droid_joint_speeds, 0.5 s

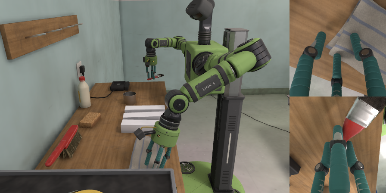R joints 94 86 -86 134 -84 95 -58, 324 -322 58, 0 0 -100, -96 -29 0, 28. L joints 35 120 -62 107 102 -43 -133, 321 595 27, 31 14 -94, 78 -60 17, 45. Torso joints 613. Camera 324 1224 519, 3 -93 -36, -100 -2 -3

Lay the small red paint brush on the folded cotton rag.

[0.00, -0.01, 0.00, 0.00, 0.00, 0.00, 0.00, 1.00, 0.04, 0.06, 0.10, -0.01, 0.09, -0.14, -0.06, 0.55, 0.000]
